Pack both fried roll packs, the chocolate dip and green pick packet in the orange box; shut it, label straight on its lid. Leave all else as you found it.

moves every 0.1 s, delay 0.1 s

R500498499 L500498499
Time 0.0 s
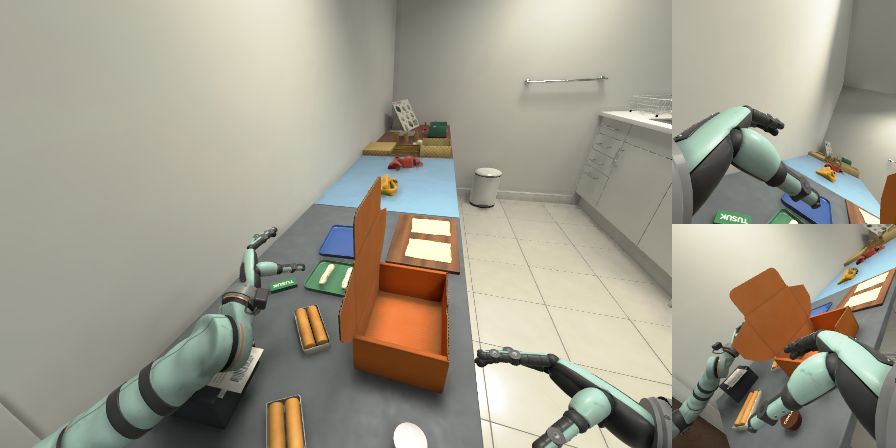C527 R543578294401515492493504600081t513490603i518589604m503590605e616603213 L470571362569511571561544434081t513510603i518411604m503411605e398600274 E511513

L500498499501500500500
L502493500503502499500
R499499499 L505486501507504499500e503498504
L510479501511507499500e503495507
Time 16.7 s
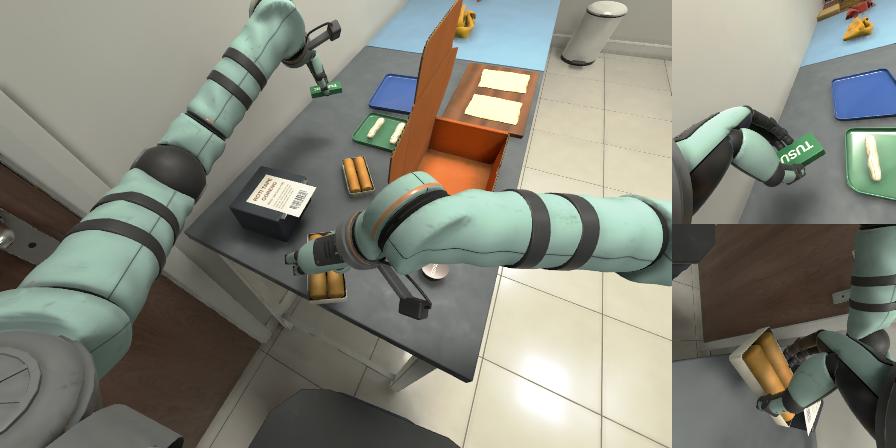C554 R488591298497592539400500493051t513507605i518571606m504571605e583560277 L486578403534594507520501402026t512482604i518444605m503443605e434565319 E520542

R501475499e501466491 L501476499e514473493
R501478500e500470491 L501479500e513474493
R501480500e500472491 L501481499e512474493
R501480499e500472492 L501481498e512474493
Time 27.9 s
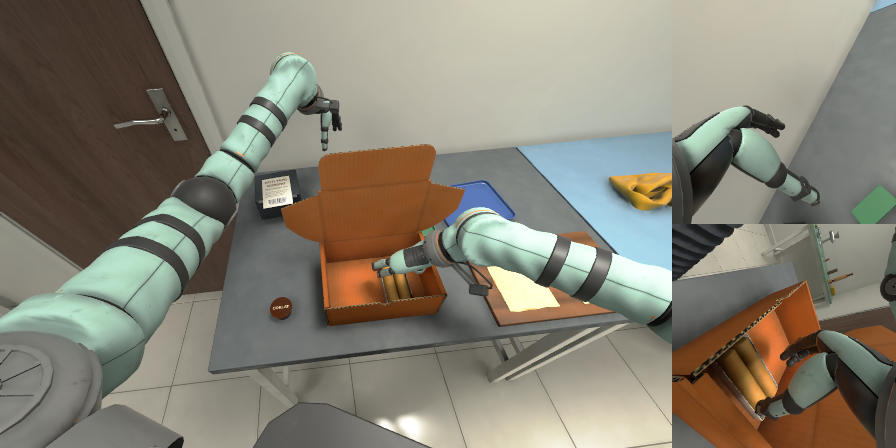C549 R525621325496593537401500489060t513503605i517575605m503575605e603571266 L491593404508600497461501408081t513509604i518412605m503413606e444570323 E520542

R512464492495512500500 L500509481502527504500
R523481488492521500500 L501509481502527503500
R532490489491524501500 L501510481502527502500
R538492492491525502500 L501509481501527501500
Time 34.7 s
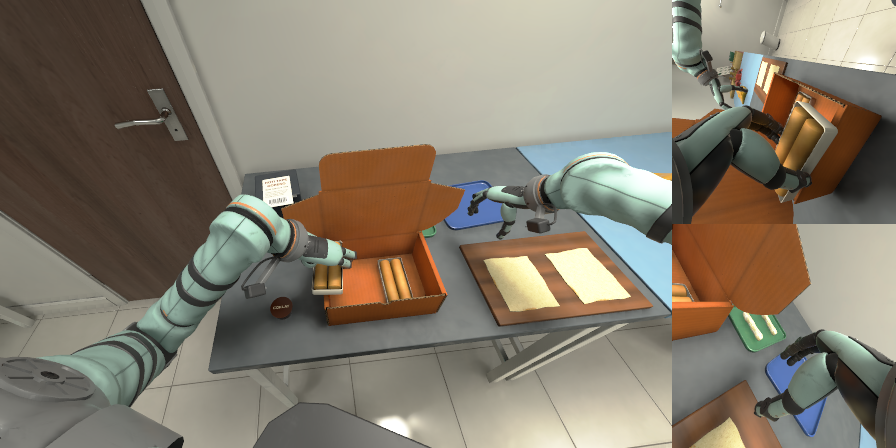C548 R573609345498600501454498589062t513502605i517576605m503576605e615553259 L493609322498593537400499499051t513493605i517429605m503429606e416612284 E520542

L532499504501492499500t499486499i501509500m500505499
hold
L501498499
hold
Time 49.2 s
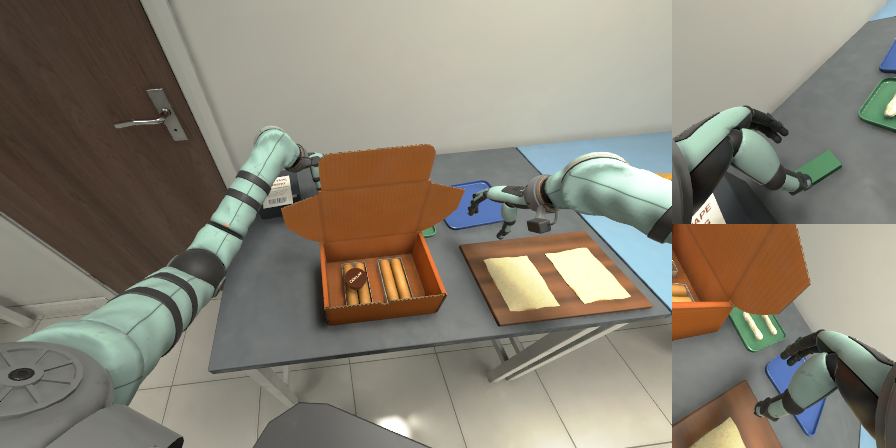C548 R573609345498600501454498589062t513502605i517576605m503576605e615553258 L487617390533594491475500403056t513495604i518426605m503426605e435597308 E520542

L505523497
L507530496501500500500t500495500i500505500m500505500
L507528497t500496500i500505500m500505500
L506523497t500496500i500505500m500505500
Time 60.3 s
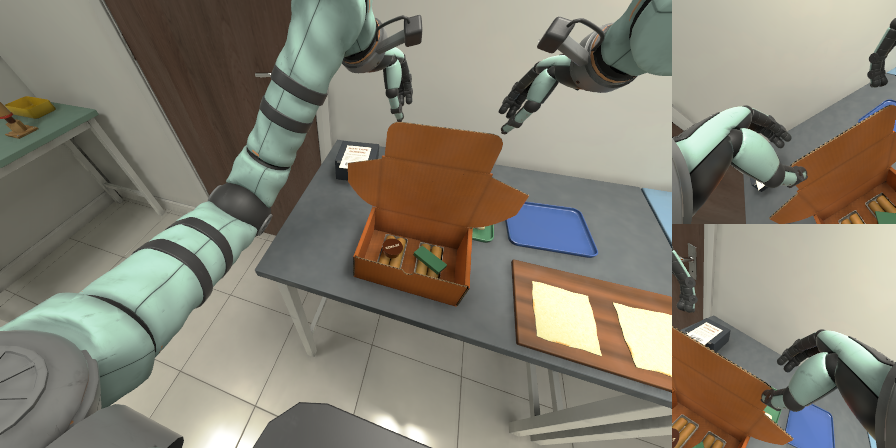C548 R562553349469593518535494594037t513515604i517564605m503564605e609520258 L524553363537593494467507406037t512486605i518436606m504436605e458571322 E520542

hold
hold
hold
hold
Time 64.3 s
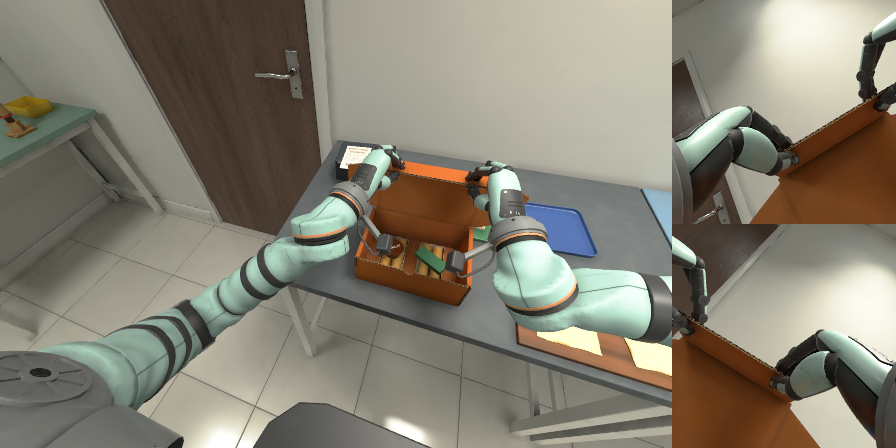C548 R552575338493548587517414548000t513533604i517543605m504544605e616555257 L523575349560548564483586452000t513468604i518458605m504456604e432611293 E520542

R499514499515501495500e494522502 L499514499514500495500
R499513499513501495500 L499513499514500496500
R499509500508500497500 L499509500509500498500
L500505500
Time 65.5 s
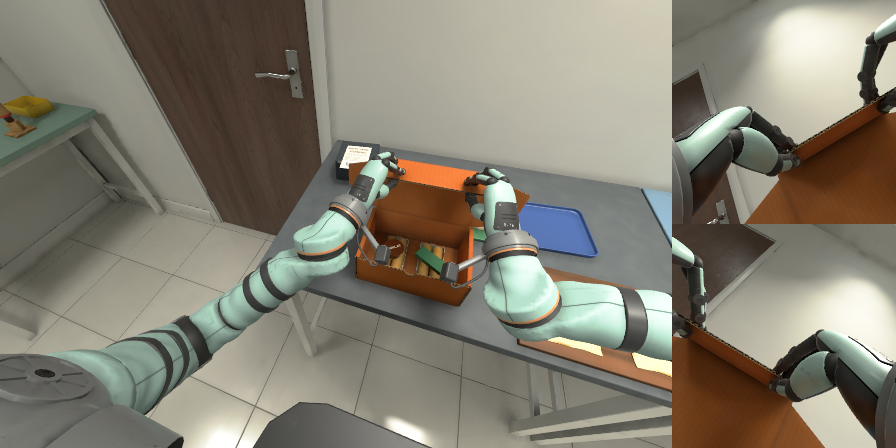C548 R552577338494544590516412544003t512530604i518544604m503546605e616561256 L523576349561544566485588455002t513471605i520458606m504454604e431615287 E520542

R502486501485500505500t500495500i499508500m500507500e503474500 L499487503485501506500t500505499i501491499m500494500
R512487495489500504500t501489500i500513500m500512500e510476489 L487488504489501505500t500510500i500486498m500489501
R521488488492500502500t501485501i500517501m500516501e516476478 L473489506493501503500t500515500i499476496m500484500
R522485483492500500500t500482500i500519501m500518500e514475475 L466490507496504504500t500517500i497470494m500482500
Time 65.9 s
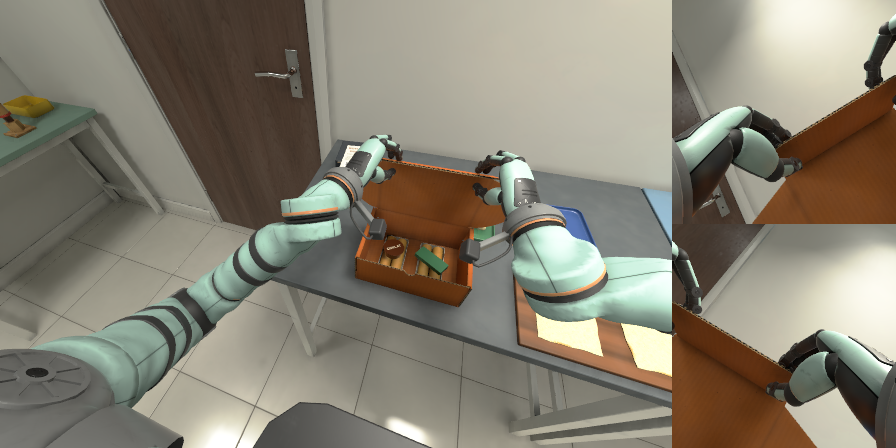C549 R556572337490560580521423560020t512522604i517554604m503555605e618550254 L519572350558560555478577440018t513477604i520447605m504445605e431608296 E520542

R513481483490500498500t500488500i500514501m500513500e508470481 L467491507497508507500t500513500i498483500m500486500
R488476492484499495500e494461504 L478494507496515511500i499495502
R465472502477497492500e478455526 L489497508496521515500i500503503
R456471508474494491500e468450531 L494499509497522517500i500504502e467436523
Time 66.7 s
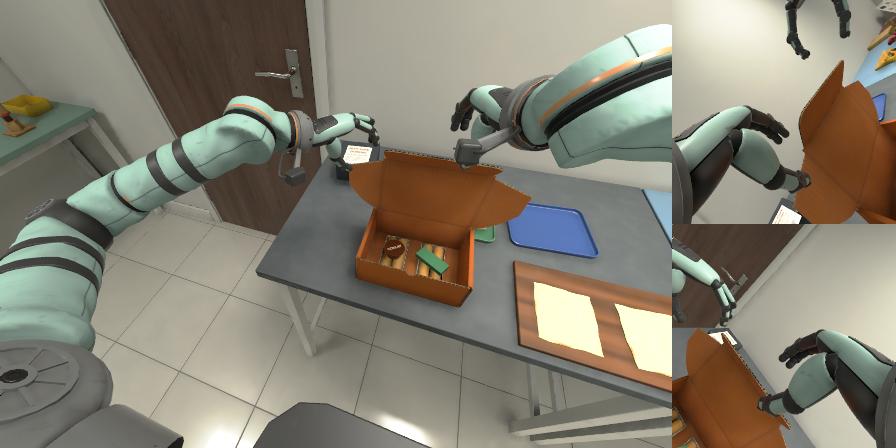C549 R540553336498594534497466594051t513508604i517571606m503571605e607516259 L506571356547585523425552460051t513493604i518429606m504429605e403568310 E520542

R495486515487477493500e491504511 L500495504503522518500
R506492516491475494500e498516511 L501495502504522518500
R514498516494473495500 L501496501505522517500
R521503513497473496500 L500497501507522513500
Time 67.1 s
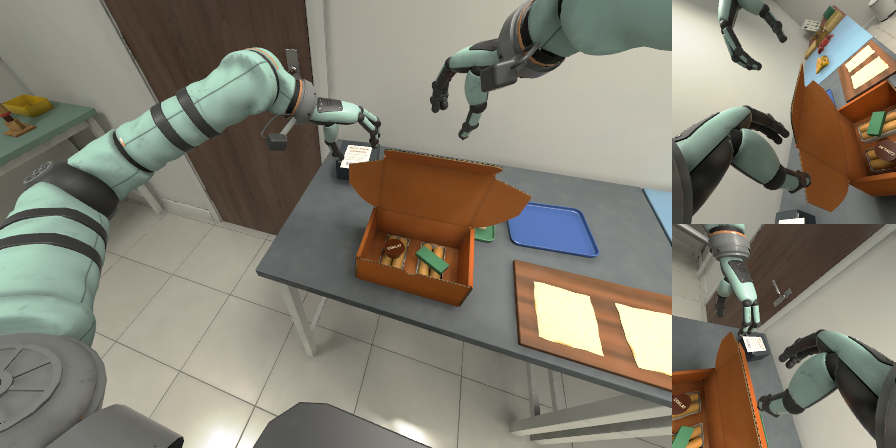C549 R538547342500599515461486591051t513508604i517571606m503571605e602515264 L505570358529595516405530491051t513493604i518429606m504429605e408557317 E520542

R525507510500473496500 L499499502510523508500
R527510508502472495500 L498504503513524503500
R529513506503472495500 L497507506515524500500
R530515505505473495500 L497509508516523499500
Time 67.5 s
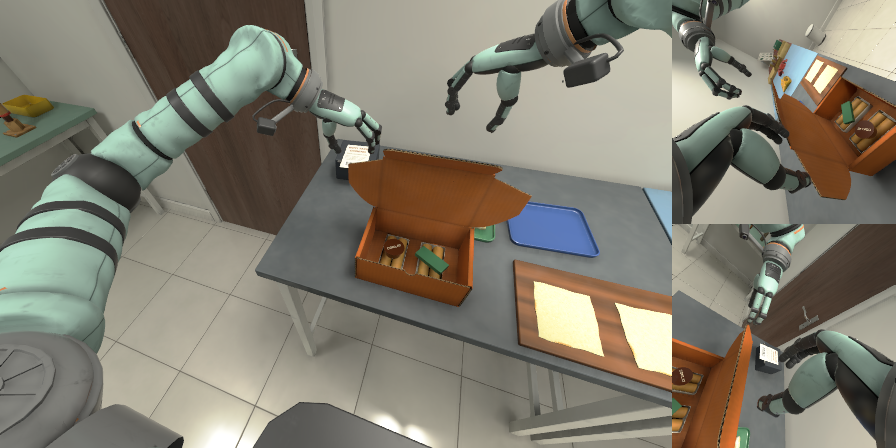C549 R549551347500599515427490567051t513508604i517571606m503571605e604526266 L504571360526594523406519529051t513493604i518429606m504429605e414557320 E520542

R530516503507474496500 L497509509516522498500
R530518500508474496500 L497509509515523496500
R530519497510474495500 L496509509515523495500
R528520495512475495500 L496509509515523494500
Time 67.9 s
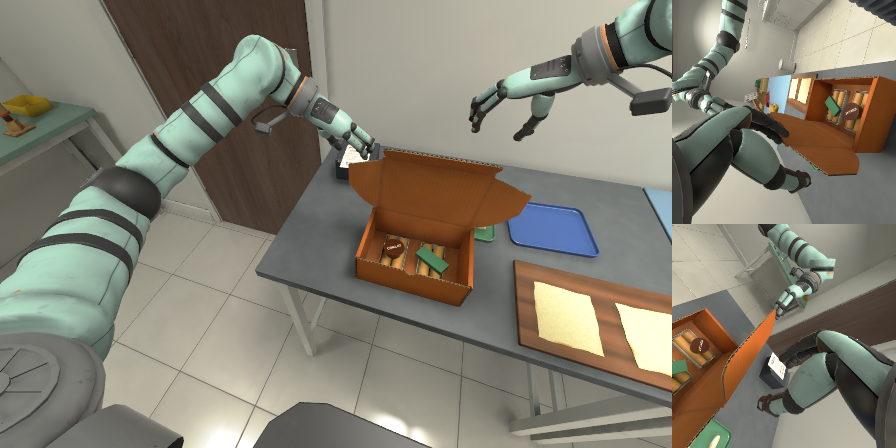C549 R562559349498597526406490532051t513508604i517571606m503571605e607538267 L503575365540586532424512564051t513493604i518429606m504429605e419563320 E520542

R526521494513476496500 L496509510514523494500
R525521492514477497500 L496510510513523493500
R524521490515477497500 L496509509512521493500
R523522489517478498500 L498504505508513495500
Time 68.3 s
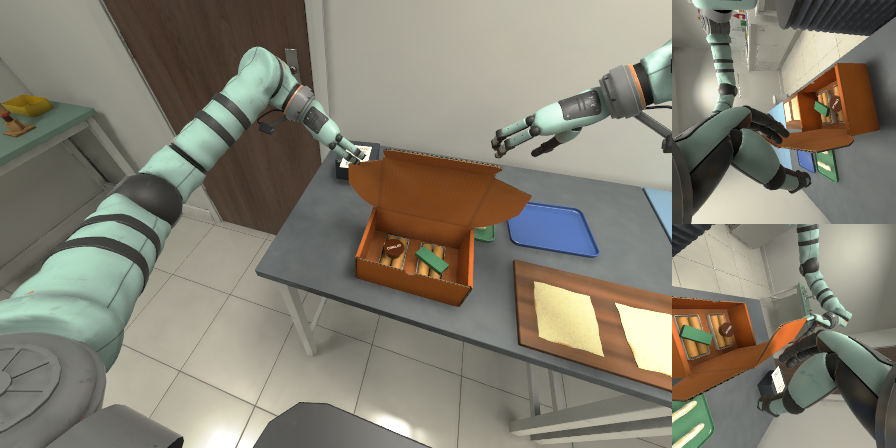C549 R573568347490590543401492494051t513508604i517571606m503571605e610548264 L501580369560574531452503588051t513493604i518429606m504429605e424567321 E520542

R521522487518479500500 L499500501
R519521485519480501500
R516520486518482501500e505521488
R509512491511489501500
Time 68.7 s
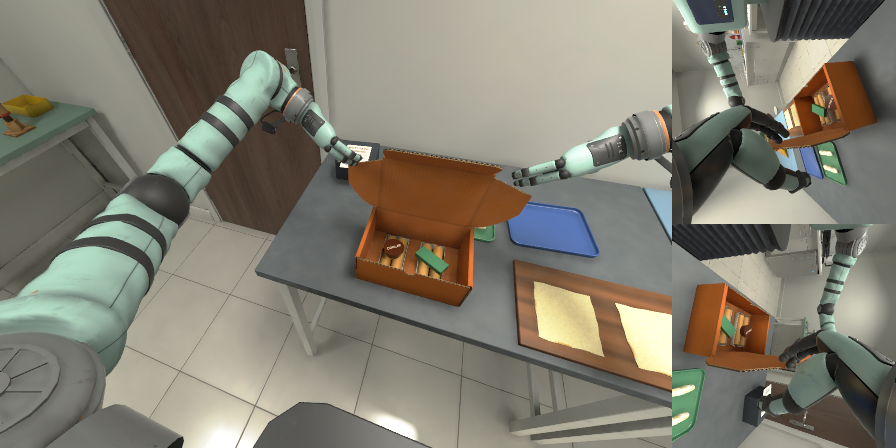C549 R582578342473575561408498462051t513508604i517571606m503571605e614560257 L501580370565570529459500591051t513493604i518429606m504429605e427568322 E520542

R503503497
hold
hold
R491509500501500499500t500503500i500499499m500497500 L506508493502500500500t500497500i500502500m500503500
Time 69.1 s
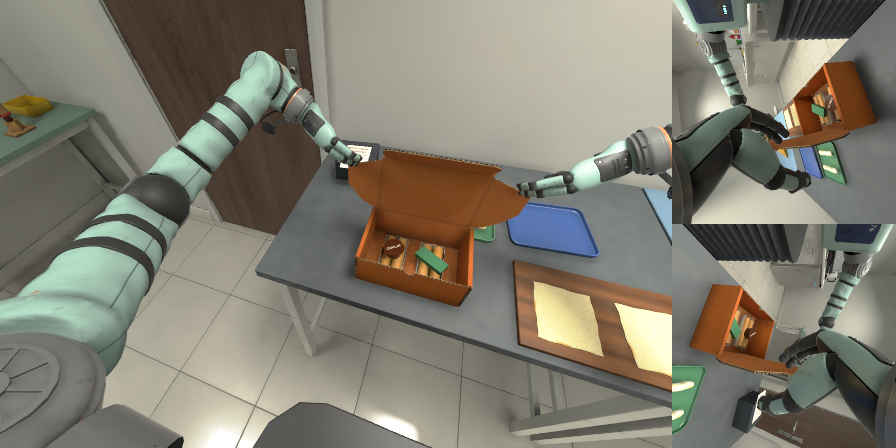C549 R583580341469571564410500456051t513508604i517571606m503571605e615563255 L501581371565570529458500591051t513493604i518429606m504429605e427568322 E520542

R485519500502499499500t500509500i500493499m500492500 L513517488503500500500t500492500i500507500m500508500
R485521502502499499500t500511500i500489500m500489500 L515520490t500488500i500511500m500512500
R487518503501502499500t500505500i500497500m500499500 L513518493501498500500t500495500i500503500m500501500
R489512499500511500500t500499500i500499500m500499500 L508513492500490499500t499500500i500502500m500501500
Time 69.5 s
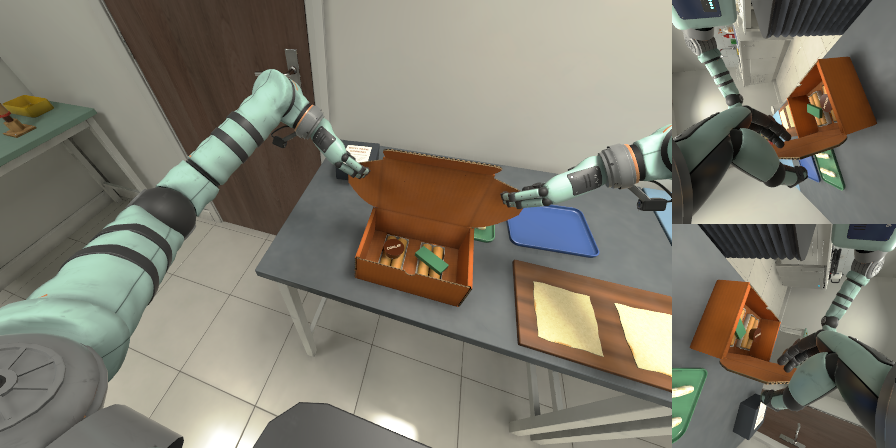C549 R578588343469570565411502455034t513516605i517563605m503562605e614568255 L506588367565570532458498591034t513484605i518437606m504438605e428573320 E520542

R490505493501520501500t500503500i500497500m500497500 L503506489500480499500t500497500i500503500m500503500
R491501490501524501500t501506499i500494500m500496500 L501500486501476499500t500494499i500506499m500504500
R491499489501524501500t501514497i500491498m500495499 L501498486501476498500t501487498i500510498m500505499
R491499491501524501500t501515497i500491498m500495499 L501499488500476498500t501488497
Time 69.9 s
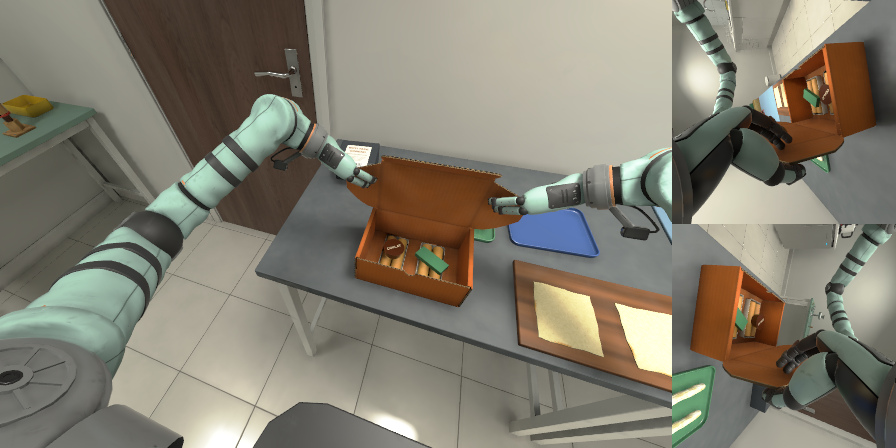C549 R574591341490569571401502484030t513518604i517559605m503562605e617573247 L508591364553569550433497574029t512482604i518441605m504439605e421580315 E520542

R490499493501524501500t501509499i500495499 L503500488500476499500t501490497i499506498m500504498
R489499494502523500500t500500501i500499501m500495499 L504500488500477499500t501493498i499504499m500505498
R488499494502520500500t500497501i500502501 L505499488500480498500t501494499i500505499m500507499
R487499494501518501500t500499501i500500501m500497500 L506499487501482499500t501497500i500502500
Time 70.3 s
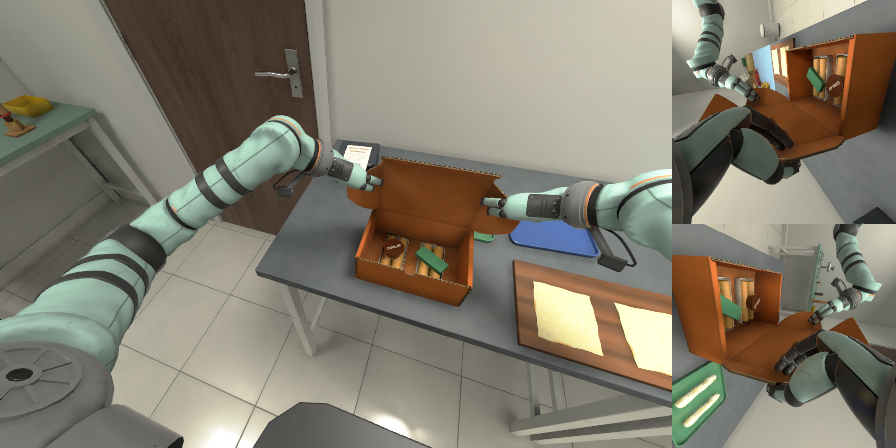C549 R571591338515568572402501519018t512525604i517553604m504558604e621572241 L509591359534568565412499547015t513473602i517449603m504442604e414583311 E520542

R486499494501516501500t501502499 L508499487501484499500t500500501i500500501m500502501
R486499496501513500500t501497501i500505501m500503501 L509499488501487499500t500500501m500501500
R486499497501510500500t501496501 L509499488501490500500t500508502i500490502m500495501
R487498498500506499500t500496500 L509499490500495500500t500508502
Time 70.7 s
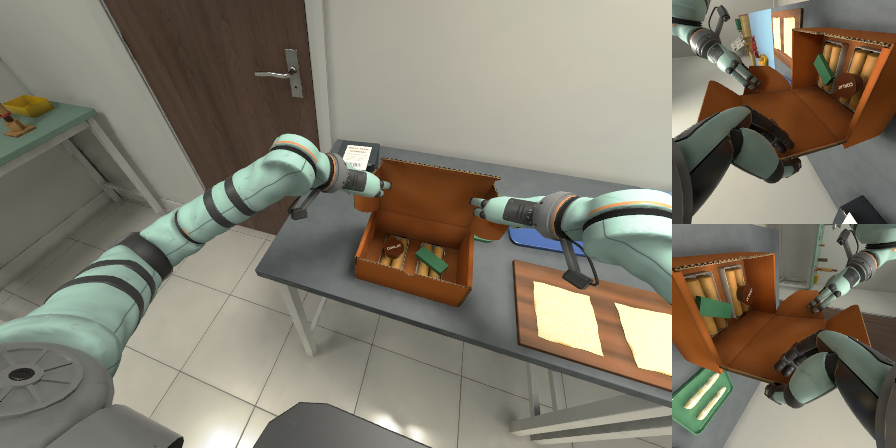C549 R565591336529567568408500540023t513521604i517556605m504557605e619575242 L512591355520567572403500526015t513475603i517450604m504445604e416586310 E520542

R493498499500502499500t500498500 L505499494t500508501
R497499499
Rt500501500
Rt500502500
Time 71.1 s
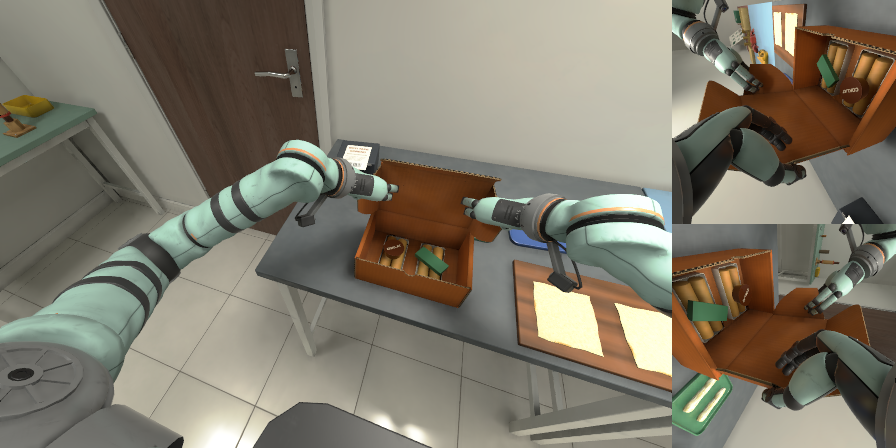C549 R563591336532567567410500543030t512516605i517559606m504559605e617577244 L514592353518567572403500524031t512484605i517441605m504441605e419588310 E520542

Rt501503500 Lt501498500
Rt501503500 Lt501497500
R499499497501500500500t501502500i500496500m500497500 L500499497501500500500t501498500i500503500m500503500
R495501490505500498500t500501500i500494500m500495500 L500500488505499498500i500505500m500504500
R491502485508500497500i500494500m500495500 L501501482508499497500m500504500
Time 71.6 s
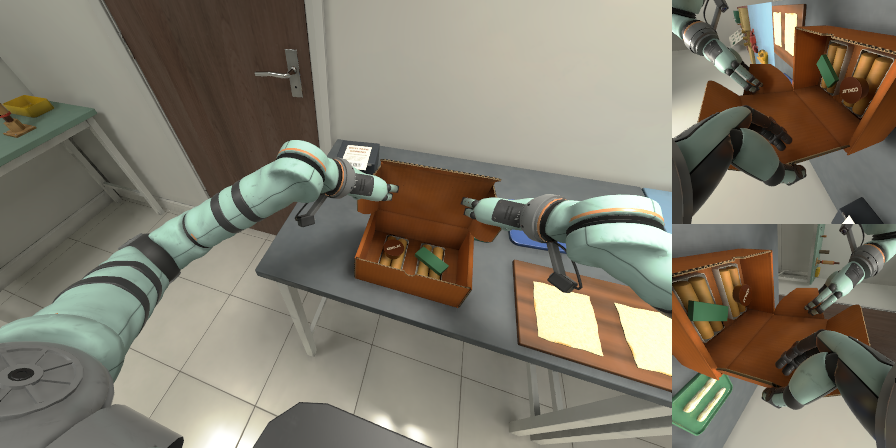C549 R563592335532566568409500542028t513518605i517558606m504558605e617577244 L514592353518567572403500524030t512484605i517441605m504442605e419588310 E520542

R491500489506500498500i500494500m500495500 L503500486506500498500i500505500m500504500
R493499497i500494500m500495500 L505499493503500499500i500505500m500504500
R494499502i500493500m500495500 L506499497i500505500m500504500
R494499502i500493500m500495500 L505499498i500505500m500504500
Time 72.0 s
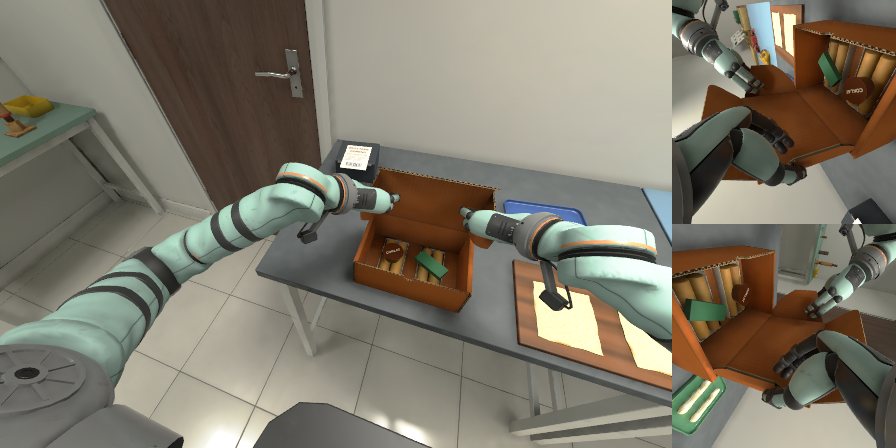C548 R560592332533560573409499542022t512516605i517550606m504552605e617582242 L515592348519560578403501523025t513484605i517448605m504447605e419593307 E520542

R495499501i500493500m500495500 L504499498i500505500m500504500
R496499501m500495500 L503499498i500506500m500504500
R497499501501500500500m500495500 L503498498i500506500m500505500
Rt501509499i500497499m500500499 Lm500505500
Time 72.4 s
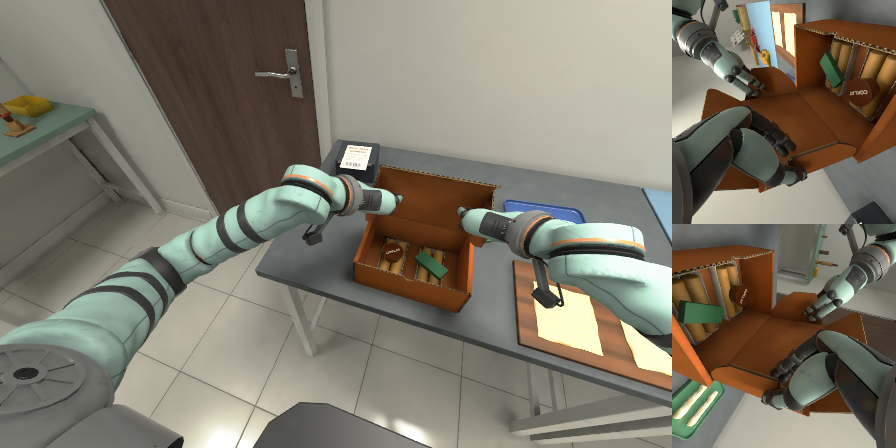C548 R558592333533560573409499542017t512515605i517542605m504546605e615582243 L517592347519560578403501523020t512486605i517454606m504452605e421593308 E520542

R498499500t502513498i500496499m500500499 L501499499m500505500
Rt502518496i499493497m500499498 L501499499t501492499i500503499m499500500
R498498500t502516496 L501499499t501487498i500505498m500500499
Rt502514497i500494498m500496499 L501499499t502483497i500507497m500501498
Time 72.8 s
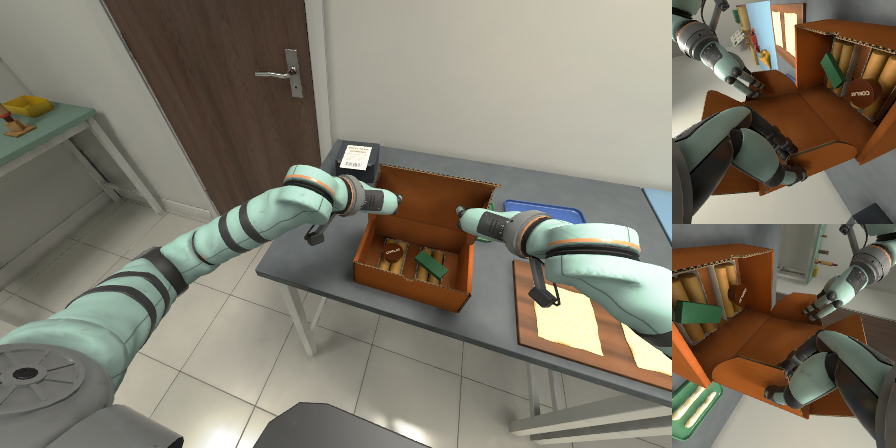C548 R557592333534559573409499543005t512523604i517536603m504544604e615583244 L518592347519560578403501523015t512485605i517458605m504457605e422593308 E520542

R497500497502500500500t502511497i500494497 L500500497502500499500t502484496i499507497
R496502495504500499500t501512497i499492496m500497499 L499502494504500498500t502486497i499506498m500503499
R495506491507500497500i498494497m500498500 L498505491508500497500
R495510488511500496500t501514497i498495498 L496510488511500496500i500507497m500503500
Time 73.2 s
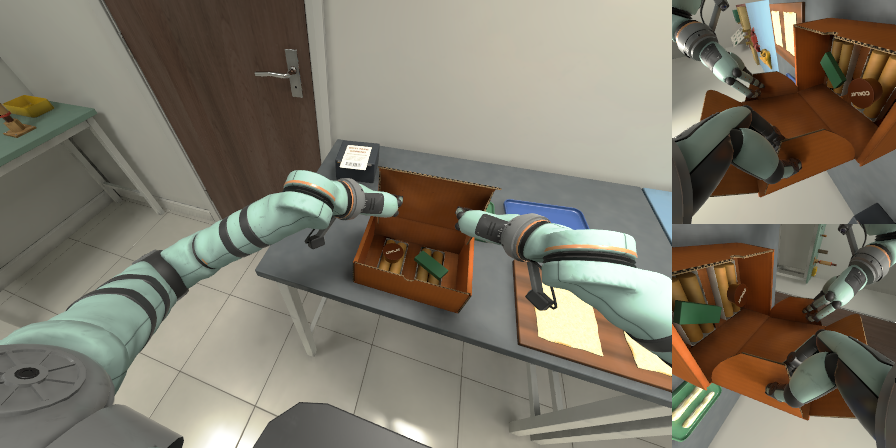C549 R557593333534557575410498543001t512524604i518535603m504540603e614585243 L518593346520557580403502523002t512475603i517463604m504458603e421595306 E520542

R494514486513500495500t503514496 L495514485513500496500t502488497i500507497m500503500
R494517486515500495500 L495517485515500495500
R495519487515500495500 L496519487515500494500
R496520488515500494500t502512497i501492496 L497520489515500495500
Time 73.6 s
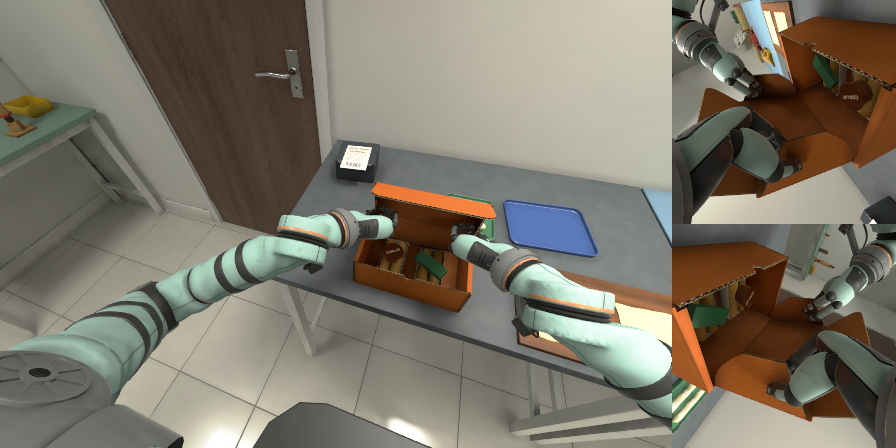C548 R555598328537540584409496542000t512525604i515537603m504539603e611596233 L516598341523540589403504524000t512476604i519464603m504461603e417605295 E520542

R497520491515500494500 L497520490515500495500
R497517492513500496500 L498517491513500496500
R497510495507500497500 L499509494507500498500
hold
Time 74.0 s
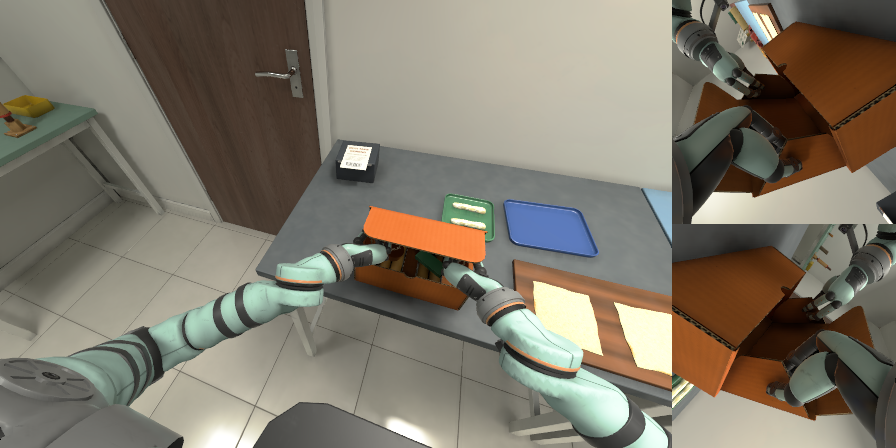C548 R554605324540519590409494541000t512525604i518536603m504539603e604608220 L515605338525519595403505524000t512476604i519464603m504462603e414613280 E520542

R499501499 L500500499
hold
hold
Rt502512497i498494497
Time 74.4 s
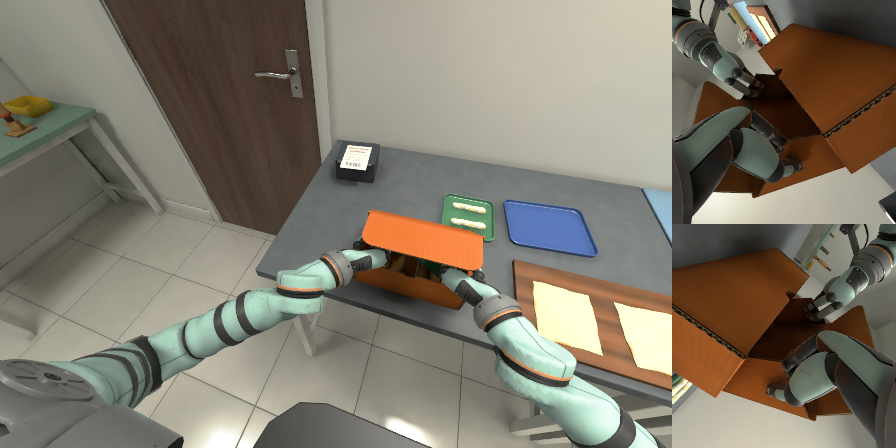C548 R553606323540516590409494541000t512525604i518536603m504539603e603609219 L515606337525517595403506524000t513476604i519464603m504462603e414614278 E520542

Rt501505499i499497499
Rt500499500i501500500
Ri502500500m500501500
Rt500498500i501501500m500502500
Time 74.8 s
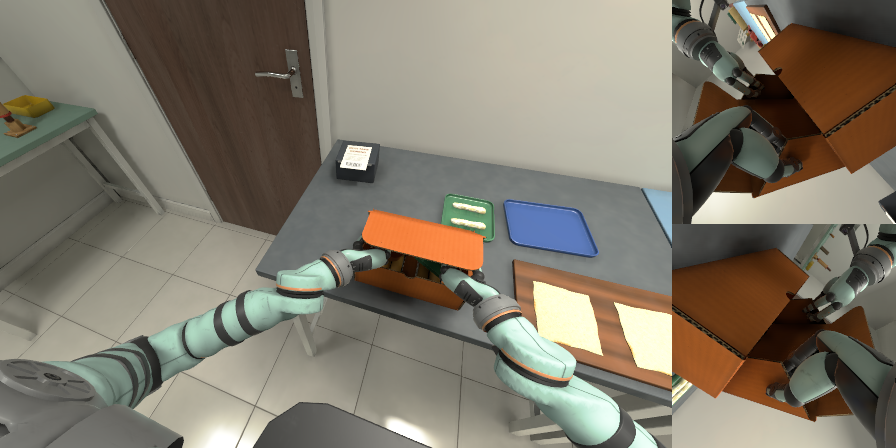C548 R553606323540517590409494541003t511523604i517537604m504539603e603609219 L515606337525517595403506524000t513476604i519464603m504462603e414614278 E520542

Rt501499500i501503501m500503500
Rt501498499i501504501m500505500
Rt502493499i501516501m500515501
Rt502488499i501522501m500516501
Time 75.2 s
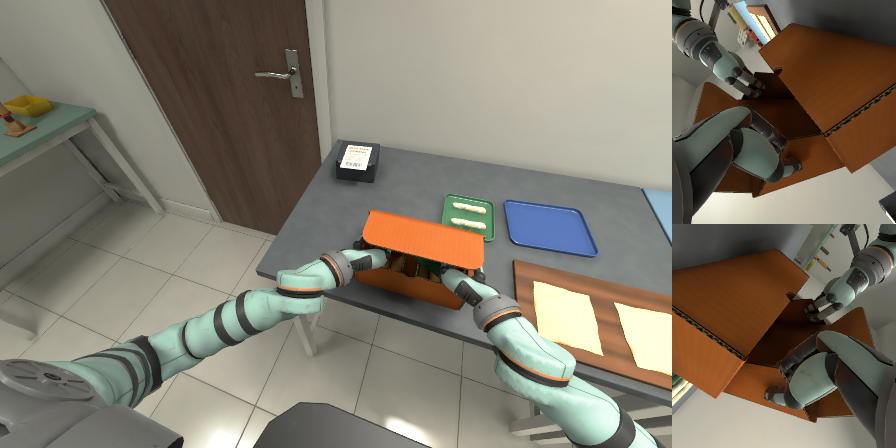C548 R553606323540517590409495541011t511518604i518540604m503543603e603609219 L515606337525517595403506524000t512476604i519464603m504462603e414614278 E520542

Rt503482500i500524501m500517502 Lt503486496
Rt503483499i499519500m500517501
Rt502487499
Rt501494499i499505500
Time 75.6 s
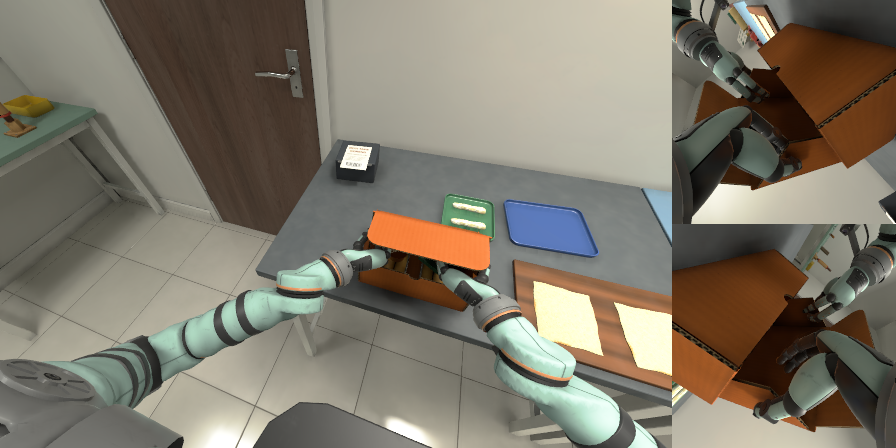C548 R553606323540517590409495541055t514498604i518567605m503565605e603609219 L515606337525517595403506524000t512475604i519464603m504462603e414614278 E520542

Rt499505501
Rt499510501m500501500
R499501490497495502500t499511501
R498504478491489503500t499508500
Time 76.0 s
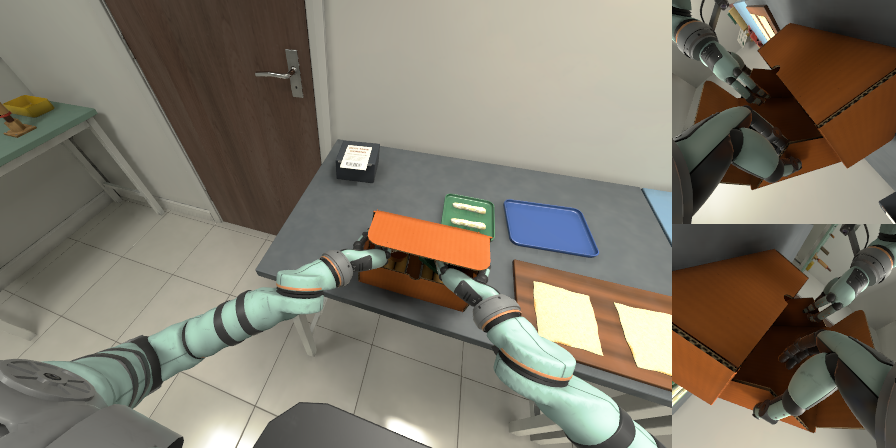C548 R553607323539517591409494540056t513502604i518570605m503569605e603609219 L515606337525517595403506524000t512475604i519464603m504462603e415614278 E520542

R501504471487486504500t500507500 L500499499
R507503471484487505500
R519502476479492504500
R531499481474498503500t500501500
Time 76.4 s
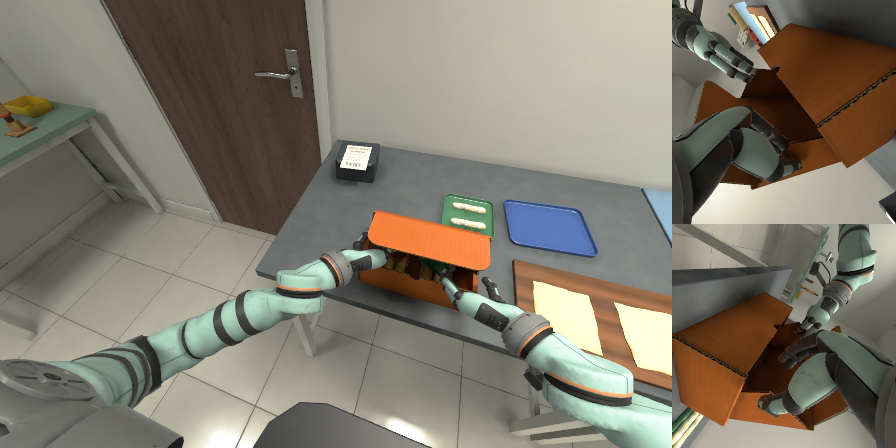C548 R554610311520539590403495524048t513509604i518570605m503570605e617594215 L514606337525517595403506524000t512475604i519464603m504462603e414614278 E520542

R537495485472503503500
R537492487472505503500t500499500 Li497507496
R530486490474509505500
R521479494477515507500
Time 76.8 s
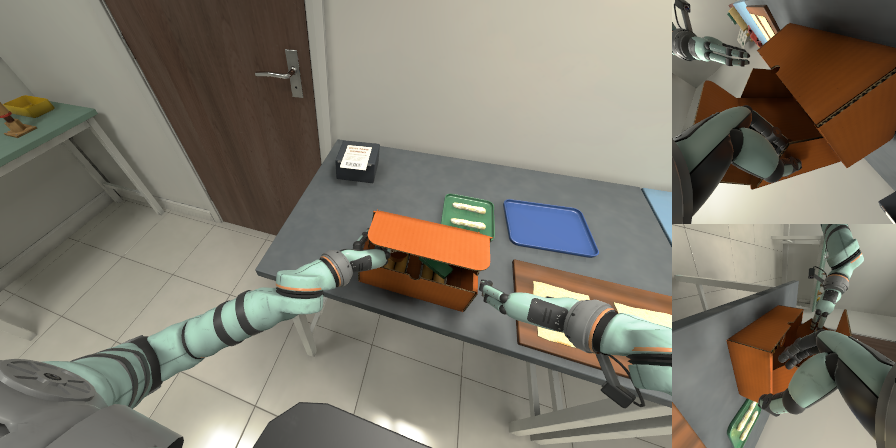C548 R570609304522571567404501529048t513509604i518570605m503570605e630562217 L514606337525517595403506524000t512475604i519464603m504462603e414614278 E520542

R513474497480518508500
R508472500482520510500
R504472503484521511500
R502472504486521511500
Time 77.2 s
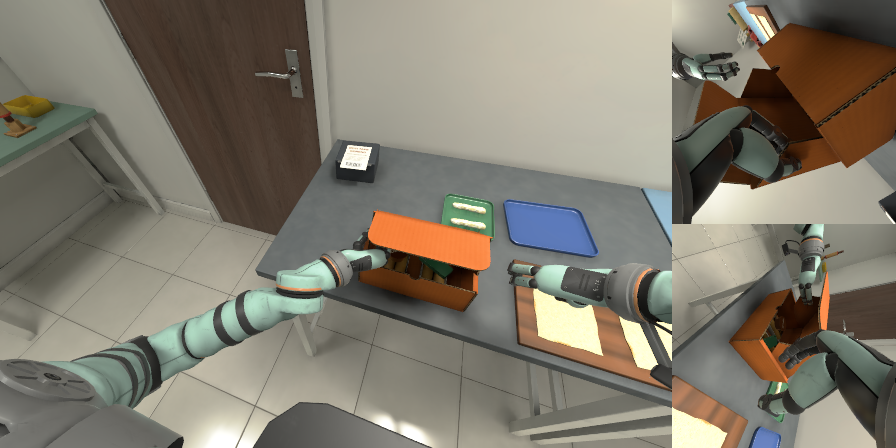C548 R575599303525590536416501555049t513509604i518570605m503570605e631547220 L514606337525517595403506524000t512474604i519464603m504462603e414614278 E520542

R498473507487521512500
R494474510489522513500
R487476513491523513500
R480478516493524513500
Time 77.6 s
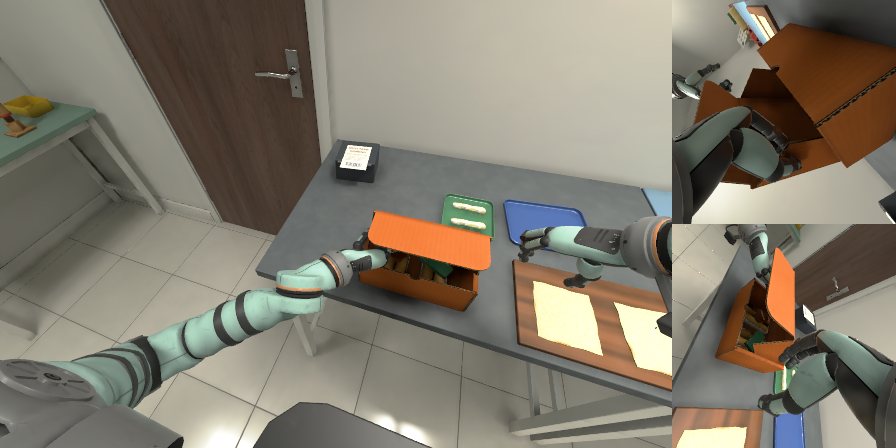C548 R573588306514598512439500579049t513509604i518570605m503570605e630541226 L514606337525517595403506524000t512474604i519464603m504462603e414614278 E520542

R471482520495524513500
R463486522496524513500 Lt504488496i497508496m500501499
R460491520498524514500
R459495518500523515500
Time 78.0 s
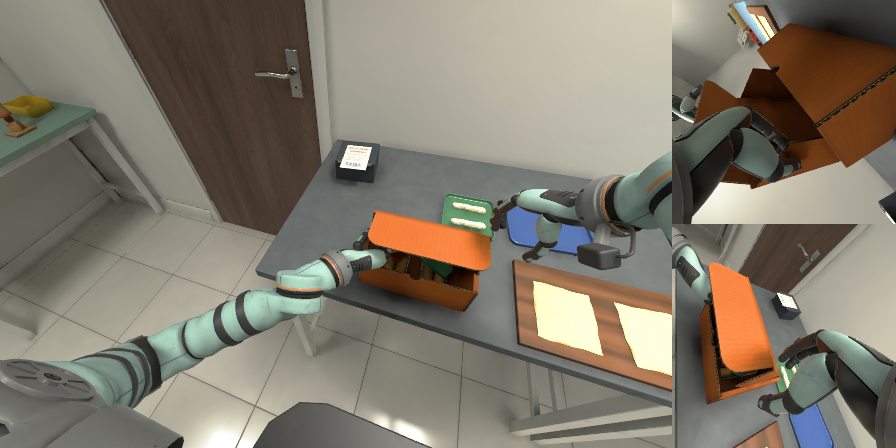C548 R559582314497600501471498596049t513509604i518570605m503570605e625540241 L514606337525517595403506524000t512474604i518464603m504462603e414614278 E520542

R461497514501522517500
R464498510502522518500
R468500506504521518500
R471500504506521518500
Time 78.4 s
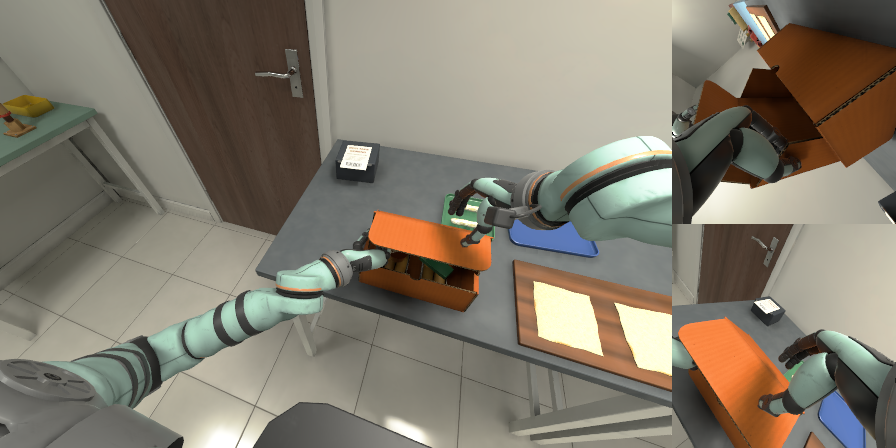C548 R542581320473596507506494600049t513509604i518570605m503570605e618543255 L514606337525517595403506524000t512474604i517464603m504462603e414614277 E520542

R477502503506518517500
R483505502505514514500
R491510503503509508500
R499514505
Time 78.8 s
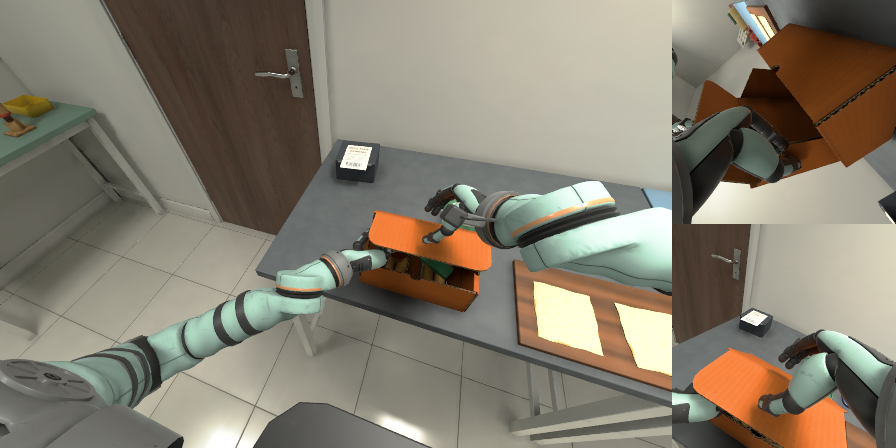C548 R533583323456587523532492594049t513509604i518570605m503570605e614550261 L514606337525517595403506524000t512474604i517464603m504461603e414614278 E520542

R502511504
R501504501
hold
hold
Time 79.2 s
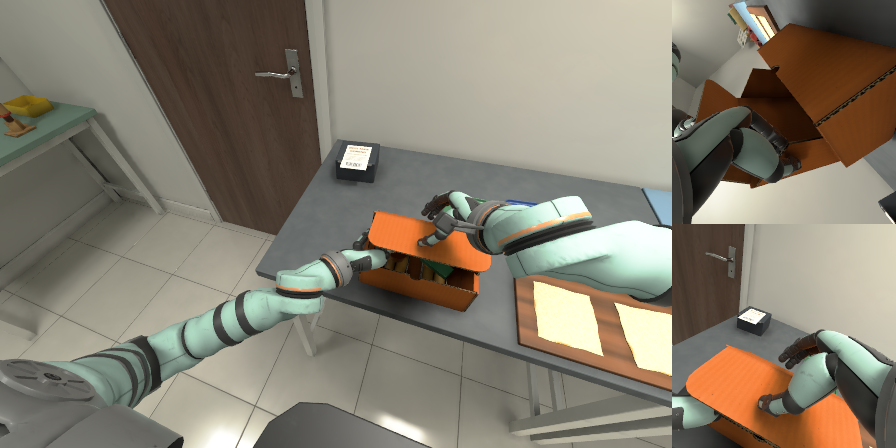C548 R533587324456586524533491594049t513508604i518570605m503570605e613554261 L514606337525517595403506524000t512474604i517464603m504462603e414614278 E520542

hold
Rt500501501
hold
R501499499
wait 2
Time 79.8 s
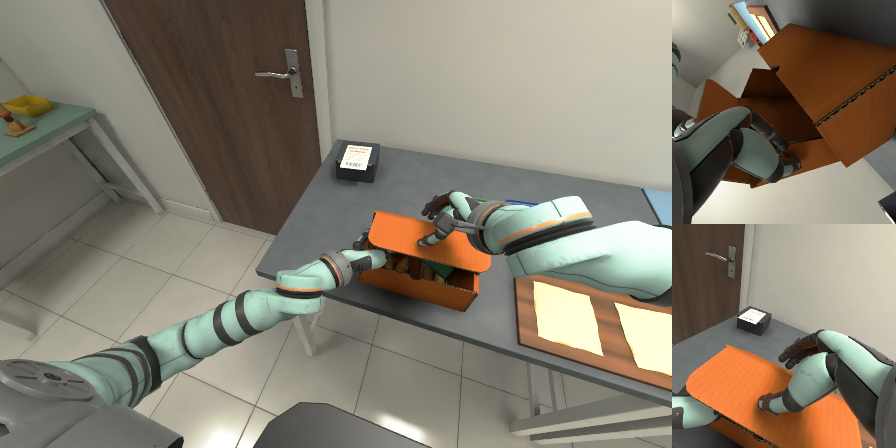C548 R533587324456586524533491594049t513509605i518570605m503570605e613554261 L514606337525517595403506524000t512474604i517464603m504461603e414614278 E520542

Lt503490498i499507497
Rt499500499 Lt502495499i500503499m500501500
Lt500501500i499500500m500499500
Li500499501
Lt500501500i500498501m500498500
